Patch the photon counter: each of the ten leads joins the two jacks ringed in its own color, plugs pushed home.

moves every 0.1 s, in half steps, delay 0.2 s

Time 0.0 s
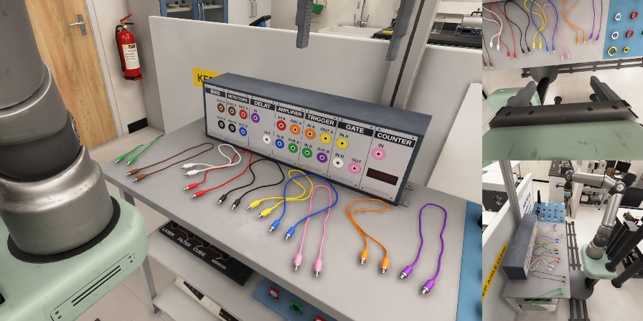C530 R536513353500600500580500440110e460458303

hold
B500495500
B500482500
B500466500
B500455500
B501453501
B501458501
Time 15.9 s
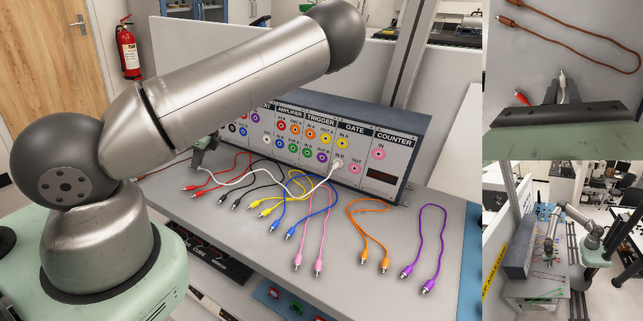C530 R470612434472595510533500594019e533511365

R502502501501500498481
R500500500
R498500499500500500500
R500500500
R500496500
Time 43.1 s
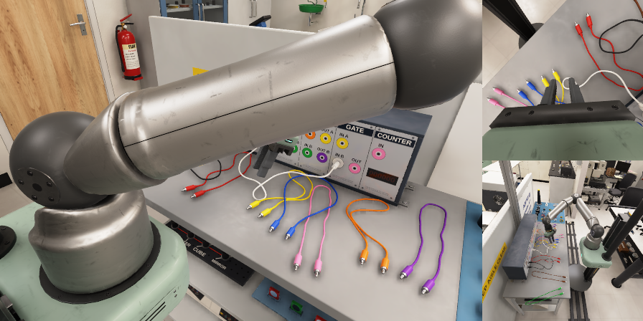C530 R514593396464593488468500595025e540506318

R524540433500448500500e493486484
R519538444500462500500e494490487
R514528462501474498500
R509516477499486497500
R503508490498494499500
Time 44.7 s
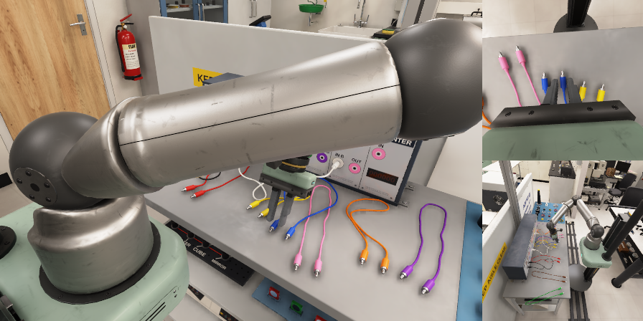C530 R522612374479593469418500557019e541512314

R500502500501500498482
hold
hold
hold
R500498500
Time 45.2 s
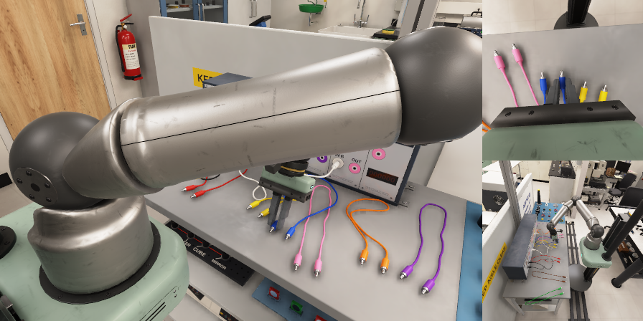C530 R522614374479593469418501557012e541513314

R500482500500506500500
R499460502499516502500
R494440510499532502500
R487434522500548500500
R476450539500566500500
R468474553501578503500
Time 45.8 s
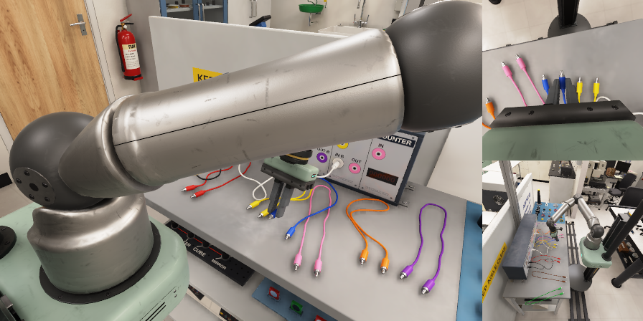C530 R521602376473593475434501575012e538506310

R463486562501582503500
R462488563500582500500
R463488562500582500500e486462512
R463490562500584500500
R463490562500584500500
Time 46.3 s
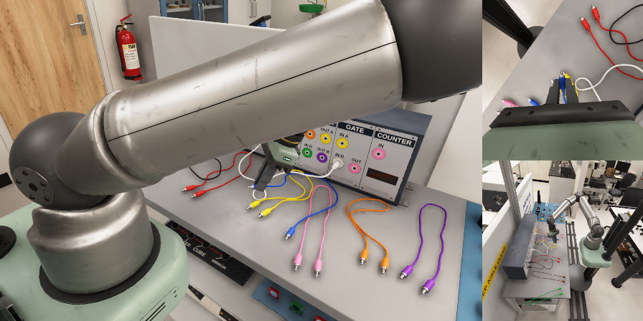C530 R512597391463593498497501600012e537502311

R465490563500584500500
R465488563500584500500
R463490562500582500500
R464490560500580500500
R468490558500576500500
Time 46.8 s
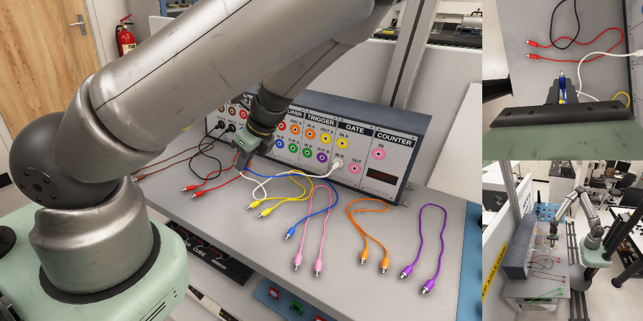C530 R502594408473593526570501571012e529485321

R474492552501566498500
R481492547501554498500e401446592
R486494543500548500500e412464578
R489496538499544502500e420474567
R491496534500534500500e454490542
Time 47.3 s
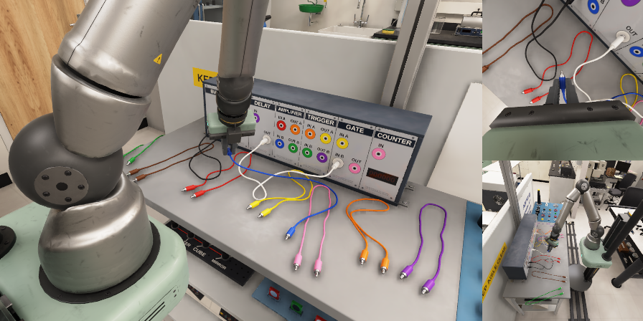C530 R495592423494593537599500517012e503463349

R498498527500526500500e493504519
R503498525500524500500e506508513
R501498529500524500500e500506516
R501498529502524501500e496506519
R501498526502522501500e501508517
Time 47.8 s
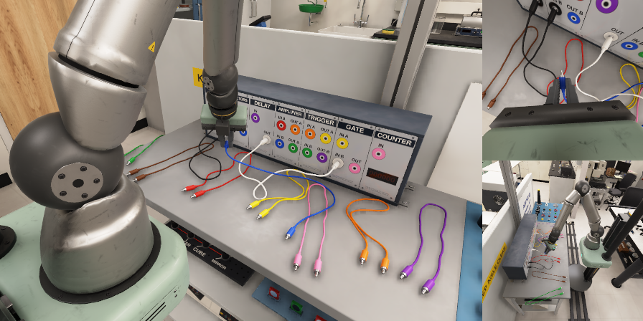C530 R494591431505593537599500488012e493461360

R504500533500526500500e512516519
R512502561500540500500e533536531
R522504583500550500500e549556543
R525512578500544500500e552564545
R521520559500532500500e546562539
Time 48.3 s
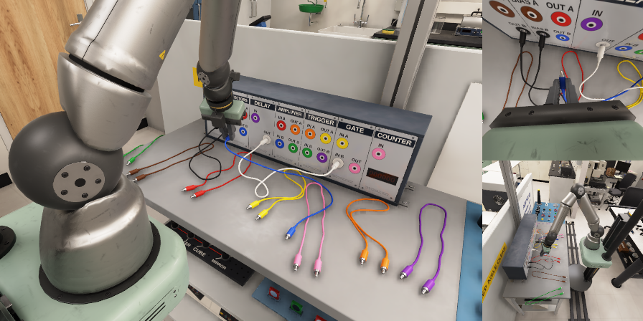C530 R496592446517593533589500454012e499469369

R515526537501518498500e542554527
R511528521e536546514
R507516509e526530504
R501506503500500500500e518516497
Re514512497
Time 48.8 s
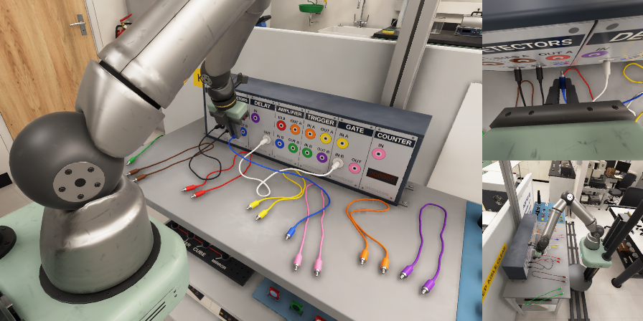C530 R500598456523593530580500440012e509481375

hold
hold
hold
hold
R505498508e514512497
R511496513e524522496
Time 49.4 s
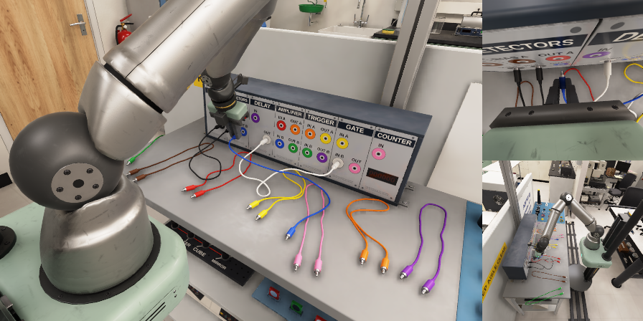C530 R500598456523593530580500440012e512484375

R514498515e521520496
R510500515e515518498
R510500515503498499500e514518499
R513498517e515518498
R515498521504500498500e514520499
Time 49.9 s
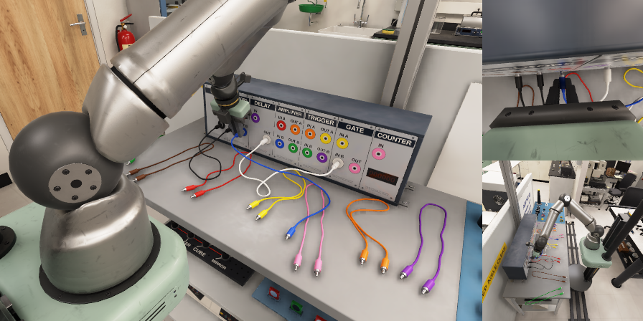C530 R502597459522593530580500440012e516489374

R517498522e512518500
R515498518e507510500
R511498516e504506500
R505498508e507504497
R500500500503500499500e510506492
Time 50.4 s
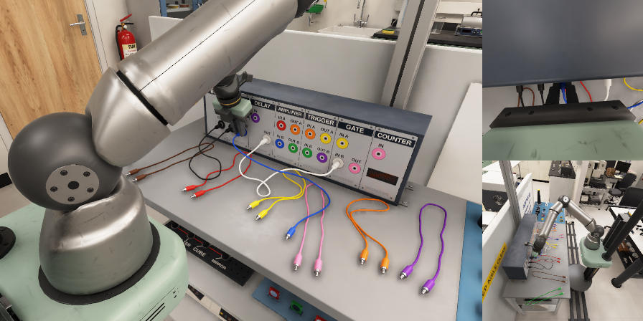C530 R503597460522593529580500441012e520493374

R499500497e506504494
hold
hold
R499500497500500500513
hold
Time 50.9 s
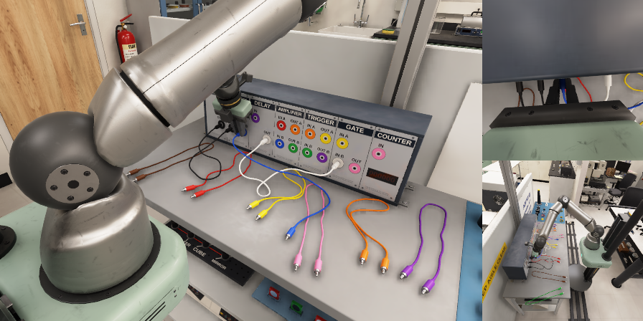C530 R503597460522593531580500441012e521494372

hold
hold
R496490495
R491472488
R488458474500490500500
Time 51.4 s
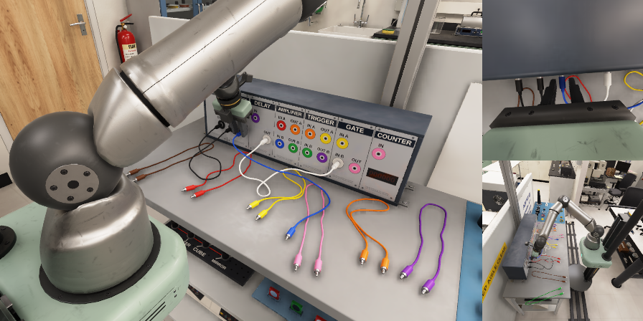C530 R503597460522593531580500441025e521494372

R491454457500476500500
R500464442500456500500
R515486432499434502500
R523504430499424502500
R525508431500422500500
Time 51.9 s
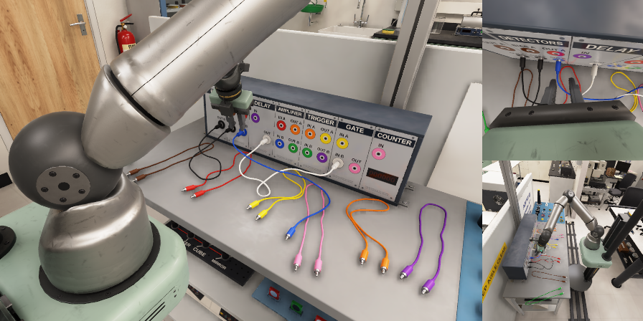C530 R502587449514593535593500463025e522486360

R523506430500420500500
R525506431500420500500
R525508431500420500500
R524508428500420500500
R525508427501418498500e513542440
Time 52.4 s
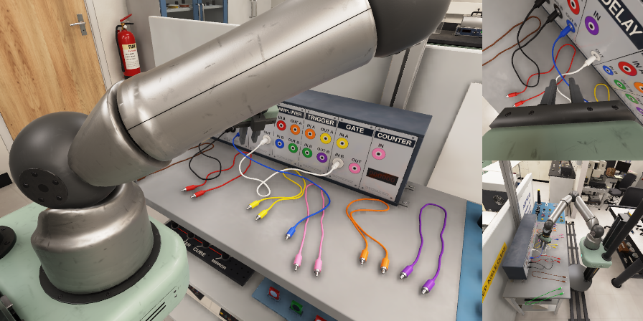C530 R509589429486593535593500536025e536497330

R527508428501416498500e499508462
R524506428500416500500e498502476
R525506427500418500500e498500485
R527508428501418498500e499504486
R525508427500416500500e498496496
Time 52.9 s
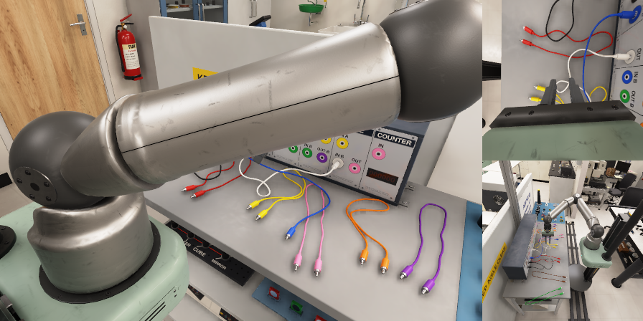C530 R516591409465592515541500591025e540508315

R525508427498416499500e497490498
R525506427499418497500e499500495
R528510426500420500500e501510487
R529520424500424500500e498502485
R528530426500432500500e492484490
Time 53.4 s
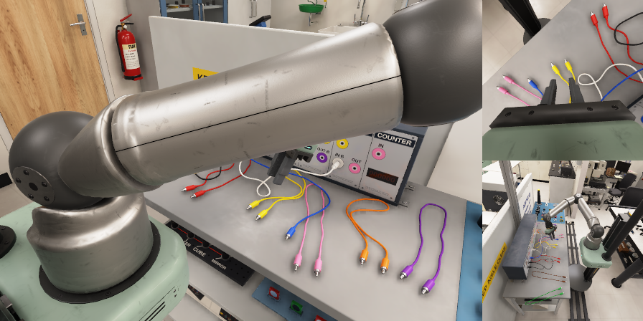C530 R523593388465593487464500593025e539507312

R525536431500444500500e493490484
R521538442500456500500
R514530457501472498500
R508520475501484498500
R503510490
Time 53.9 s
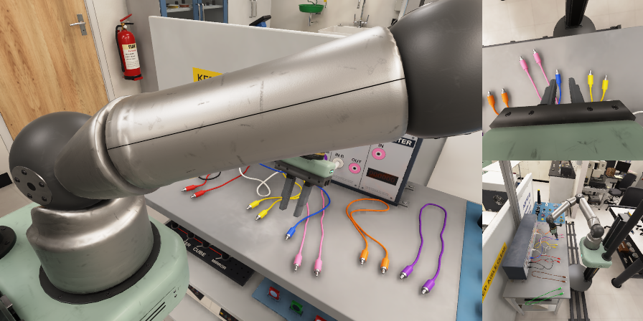C530 R530602370476593470421499561025e538508307

R501504498498498499500
R500500500
hold
hold
R502520501500500500494
R502540501
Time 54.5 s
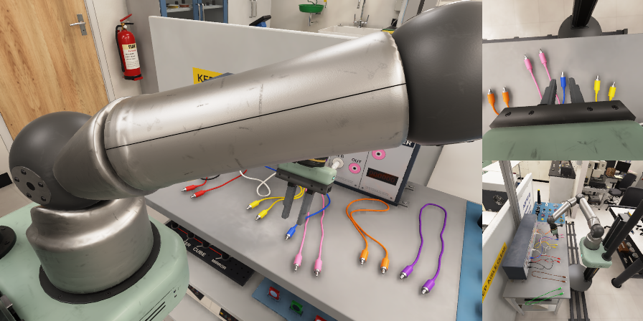C530 R530604368479593469418500557025e538508305

R502542501
R501532498
R501522498
R500514500
hold
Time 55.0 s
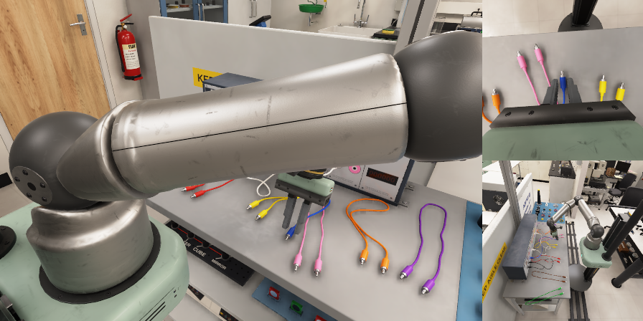C530 R531612367479593469418501557019e540514307

R500502500502498501482
hold
R500500500500500500500
hold
R500496500
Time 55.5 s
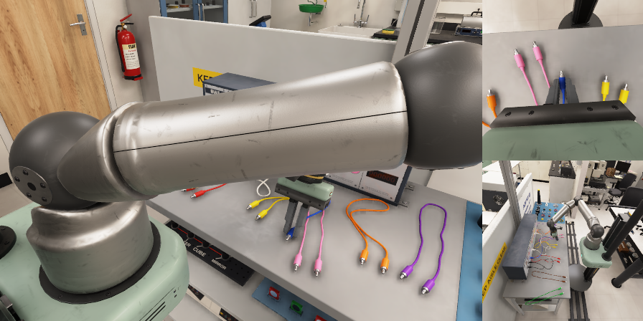C530 R531614368479593469417500556012e541515307

R500480500500506500500
R499462502500516500500
R498444508500534500500
R494434517500550500500
R489450531499566502500
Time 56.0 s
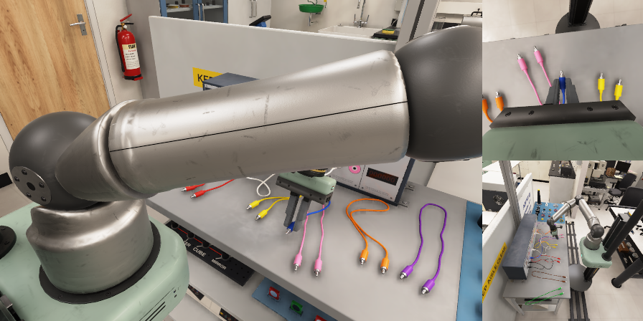C530 R530608368476593471423500564012e539512305

R484472542499578502500
R481484547500580500500
R481488547500582500500
R481490547500582500500
R483490548500582500500e483464497
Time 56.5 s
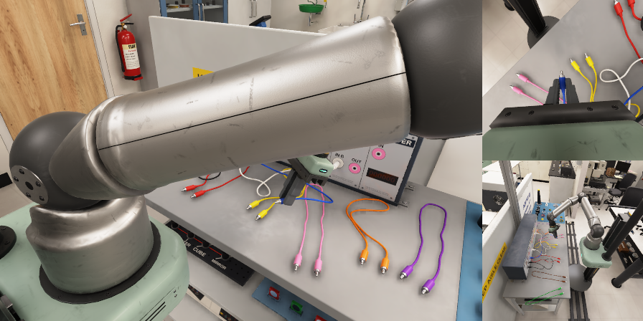C530 R527597378464593493481500598012e536505302

R482490550502582501500e479454504
R483490548502582501500e476450509
R481490547500582500500e472440520
R481488547500582500500
R483490548500584500500
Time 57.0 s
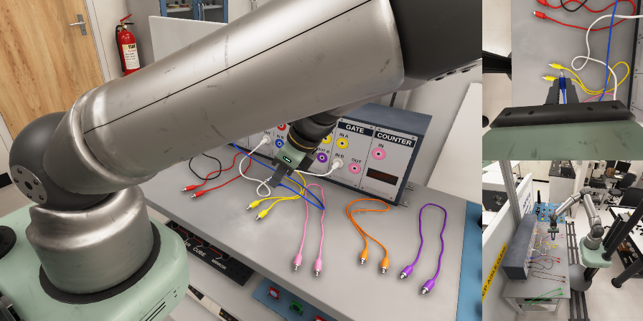C530 R522595392469593521557500582012e531495302

R485490549500582500500
R485490552500580500500
R491492553500578500500
R499494548500562500500
R505494543500544500500e446468582
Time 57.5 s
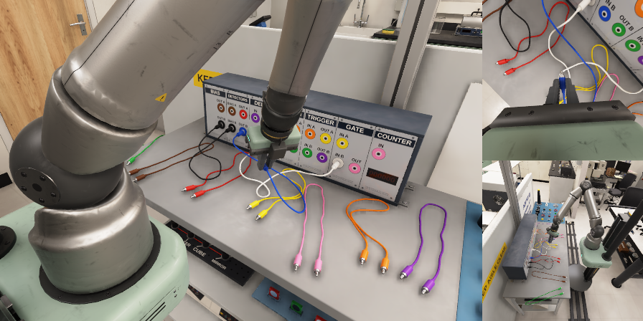C530 R517592407496593537599500511012e512467330

R509496536500536500500e458482566
R507498535500536500500e460486562
R508498537500536500500e473494554
R515500544500536500500e493506543
R522502553500536500500e506516536
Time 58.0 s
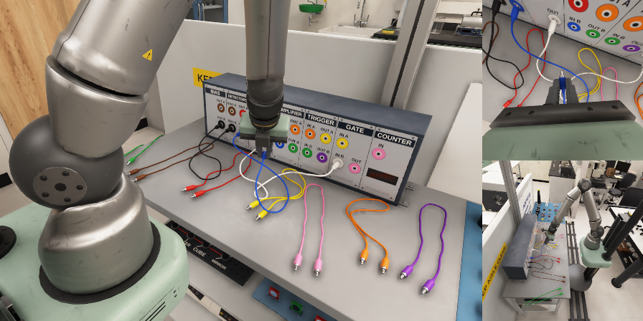C530 R519591417509593537597500477012e502461346

R523502556500536500500e511520537
R524508554500536500500e518526536
R525518552500532500500e530536536
R520526540500522500500e535538528
R514528523e535536516
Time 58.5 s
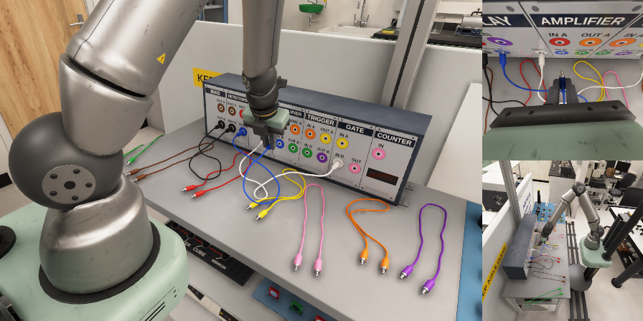C530 R525593431520593531584500446012e503466357

R508520510e526526504
R502508504e516514496
Re514508492
R500500500500502500500
Re509506493
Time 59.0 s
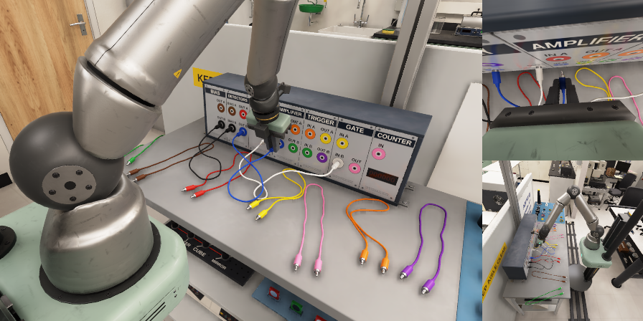C530 R527598436522593530580500441012e512474360

hold
hold
hold
R505500508
R510498515e515514498
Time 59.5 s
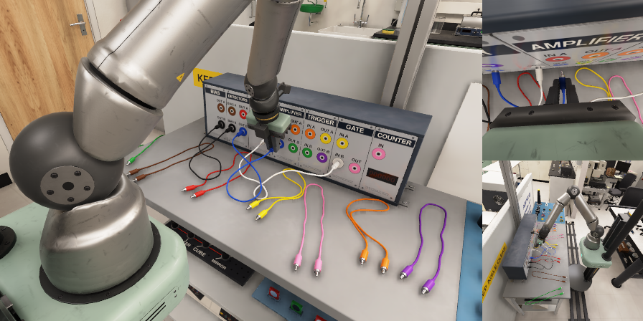C530 R527598436523593530580500440012e513475359

R511500516e522518494
R511500513503502499500e519516495
R511500513e516514496
R513498517504500498500e514514497
R515498521e514516497
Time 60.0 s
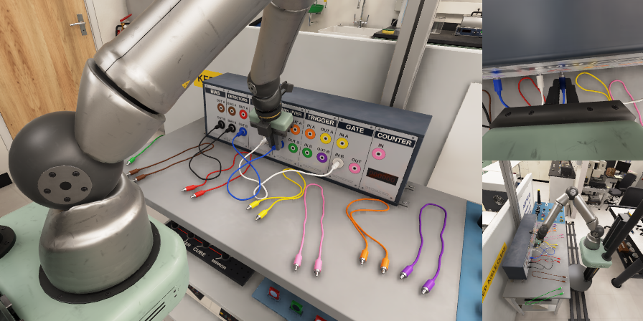C530 R529598439523593530579500439012e517478358

R517498522e515516498
R515498521e509510501
R512498514e503504502
R505498508504500498500e503504495
R500498500501500498500e505504491
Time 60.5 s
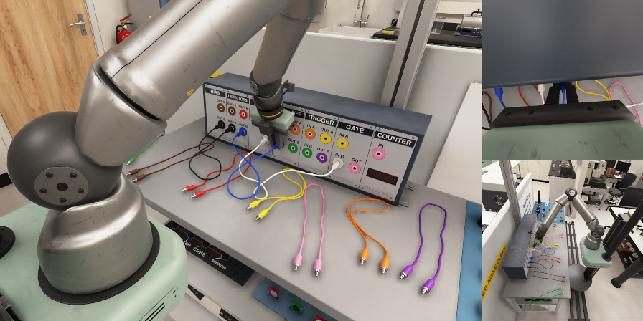C530 R530598440522593530580500439012e521482357

R498498499
hold
hold
R498498499500500500512
hold
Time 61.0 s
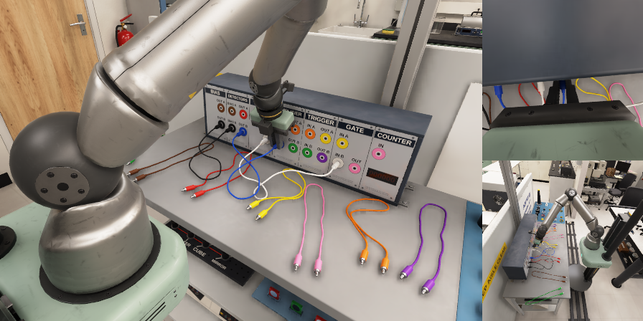C530 R530598440523593530580500439012e521483356

hold
hold
R499492495e504498489
R491476488e508494472
R483460478500498500500e506490455
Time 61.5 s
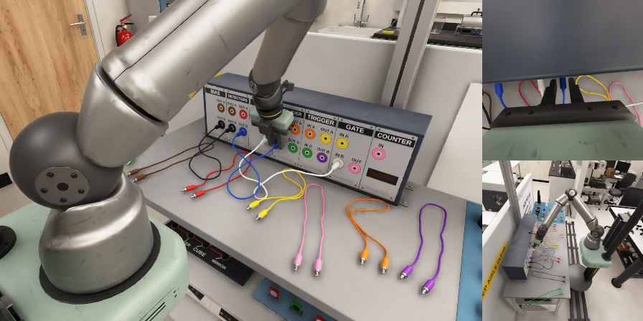C530 R530597440523593530580500439024e521482355

R475444468500496500500e501480440
R465434458500492500500
R452432448500484500500
R439432442499478502500
R437430437499476502500e440438422
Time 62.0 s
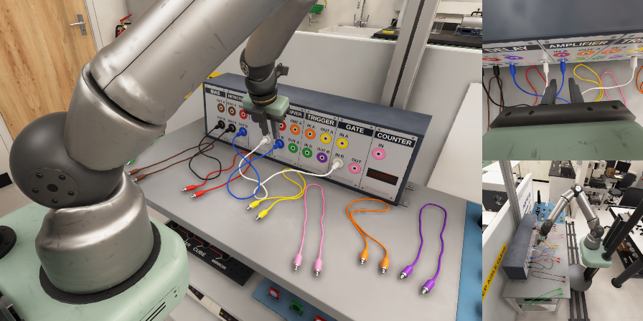C530 R523583431522593531583500444024e521477343

R436430436500476500500e439446415
R433432437500476500500
R438436440499476502500
R446440447499478502500
R456450457502482501500e503520418
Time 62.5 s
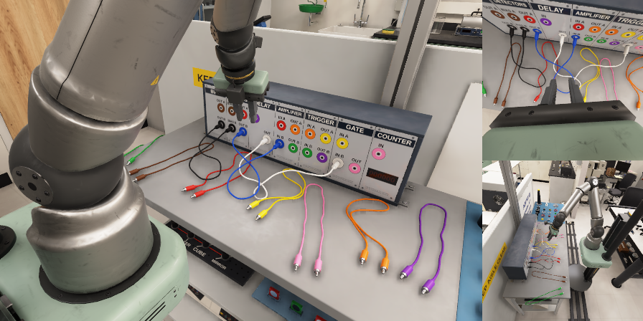C530 R505564414514593535593499463024e505462320

R469466470502488501500e510522441
R482480483499492502500e507516469
hold
hold
hold
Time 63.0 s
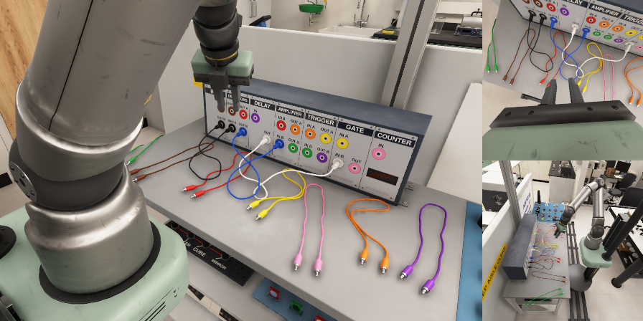C530 R496554405510593536597500476024e504465301

R500500500
hold
R500498500
R502492504500498496500
R506484506501494491500e483488501
R507476509500488488500e475482503
R507470511498484485500e468478507
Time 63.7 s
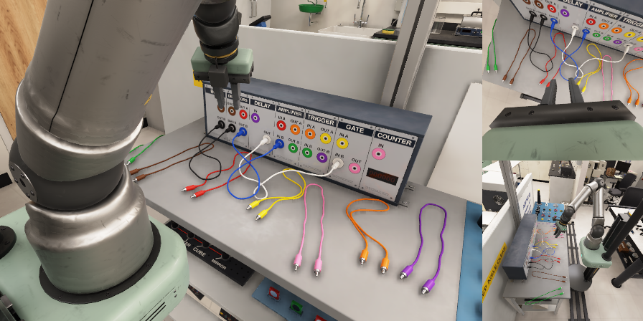C530 R497553406511592537597498477024e504465301

R507462516495482481500e461472511
R503456518496478476500e452468513
R500452523495474474500e446466517
R496450526491470472500e437466523
R489448531488466469500e431464529
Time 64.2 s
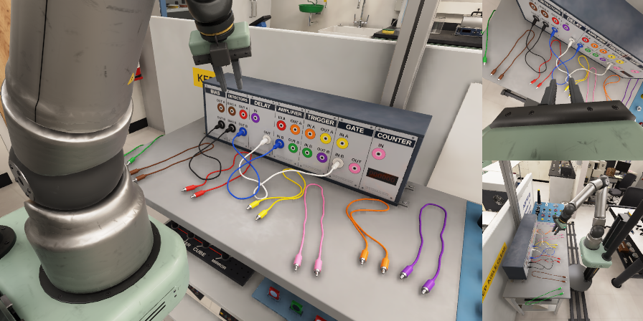C530 R498542409521591536598480495024e494458303

R479450534486462468500e427466536
R472456539482458468500e422468544
R464464544477456468500e420472555
R454472549473452467500e421476562
R445486553469448470500e421482569
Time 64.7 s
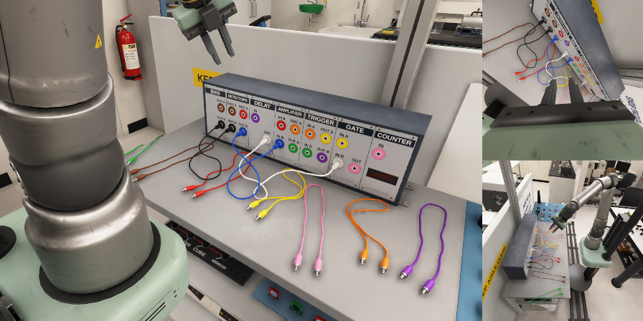C530 R493529419535587534583454533024e475448312

R437500555465446472500e423490578
R430516558462444475500e426496584
R426534558459442478500e432504590
R422552556458440484500e442512593
R420566552455438489500e450520596
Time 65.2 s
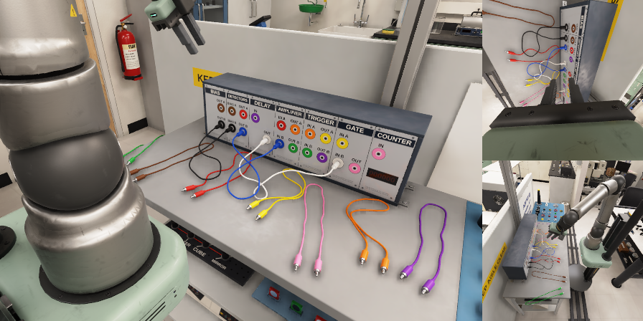C530 R473530436543587524534460585024e449445338

R418580547454438496500e457528600
R417592541453438500500e465536601
R419598533455438506500e475542599
R422602525456442511500e483546595
R423602517457444517500e492550591
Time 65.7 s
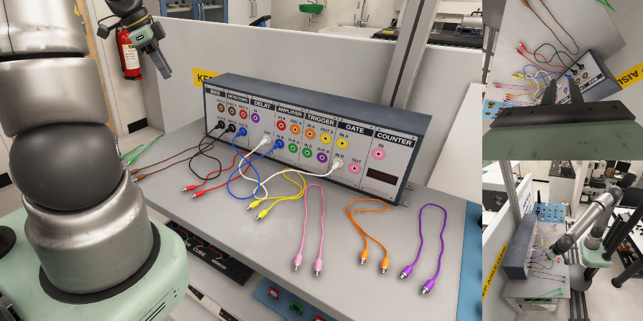C530 R453550447538592509482498598024e439451360

R423602508462446521500
R426596502464450525500
R429588497467452527500
R436580494473456530500
R438570491476462532500
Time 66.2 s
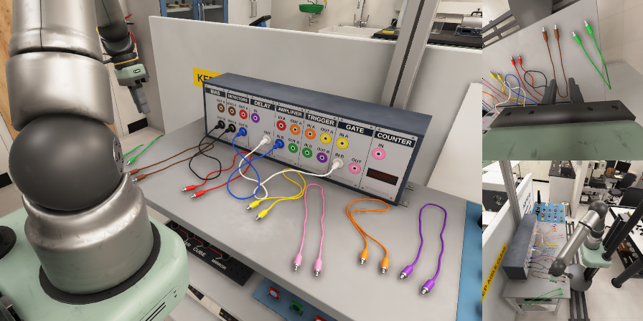C530 R432578450521597487434523571024e437465385

R442560491479468532500
R450552491483472529500
R457542490486476527500
R462532494490480524500e511532525
R470524496493484519500
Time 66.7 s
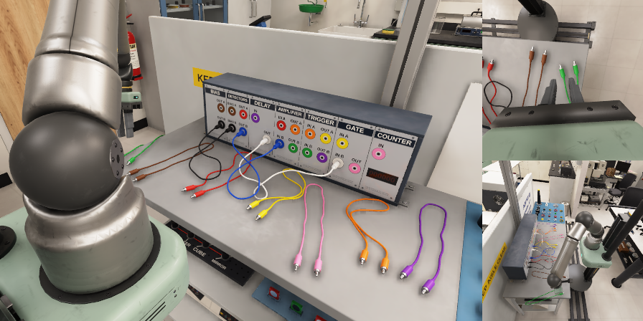C530 R416596448500595470410512541024e442480401

R477518496495490516500
R486512496497494512500
R492504498
hold
R499500502
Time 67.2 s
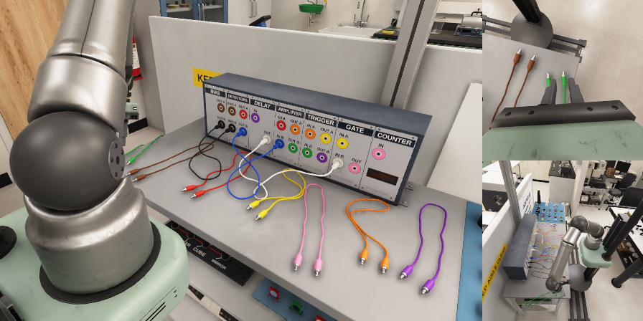C530 R409601447489593464405500530024e445487406

hold
hold
R502530501500500500495
R501558503
R499556502
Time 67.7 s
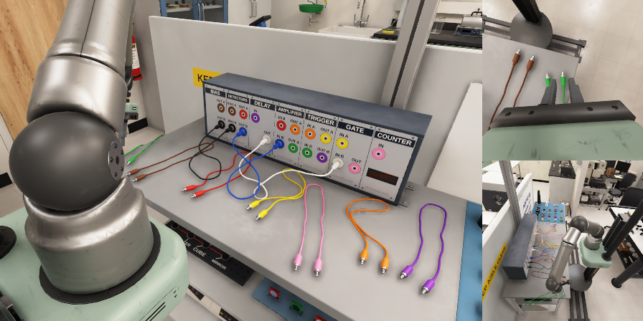C530 R409603447489593465405500530019e445489407

R500536500
R501522498
R500514500
R500506500
R500502500500500500481
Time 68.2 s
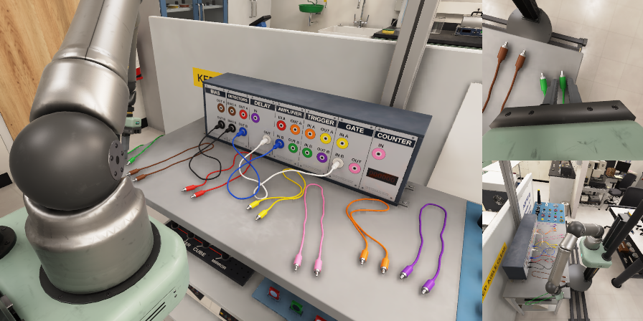C530 R409613447489593464405500530019e445494411

hold
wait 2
R500498500
R500482500500506500500
R503460499500516500500
R514440497500532500500
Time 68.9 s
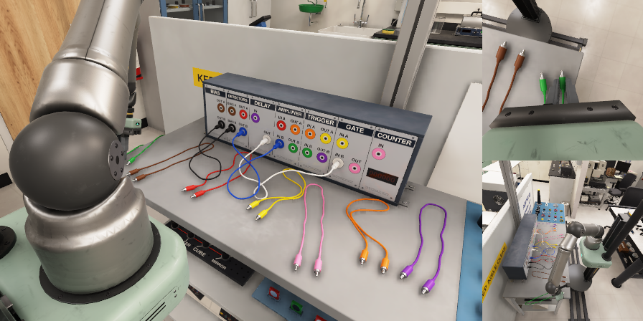C530 R409613447489593464405500530012e445495411

R531434491500548500500e529436459
R562452479499564502500e545432452
R589474472499578502500
R603486468498584499500
R604488467498584499500
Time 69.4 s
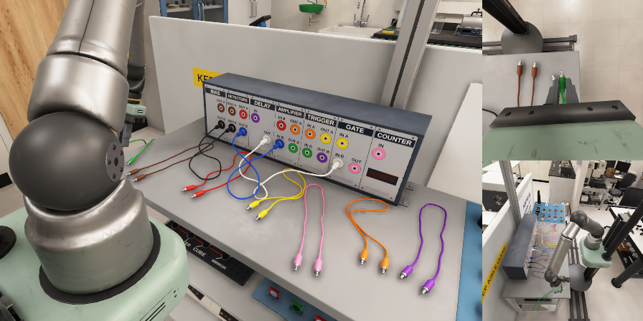C530 R416600444476593471422500563012e452481402

R604490467500582500500
R607490466500582500500
R604490467500582500500e542464441
R604490467498582499500e537468443
R606490468498584499500e534472443
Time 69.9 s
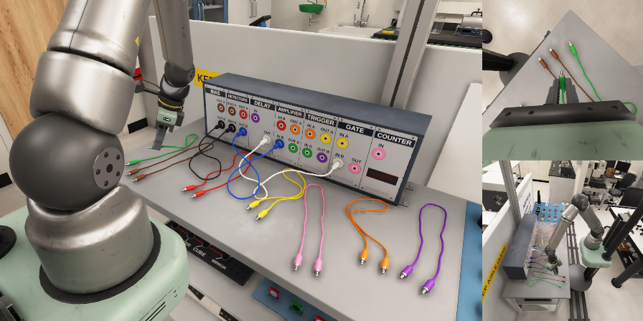C530 R445596435463593497492500600012e470467386

R606490468500584500500e531474444
R604490467500582500500e527478446
R604492467500582500500e523482451
R604492467500582500500
R606490468499582497500
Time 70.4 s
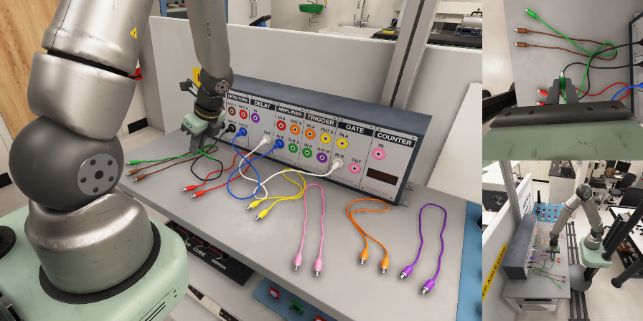C530 R477593425474593527572500569012e480459367

R608492476499582497500
R609494486500582500500
R608496499500576500500
R606498514500570500500
R599500529500564500500
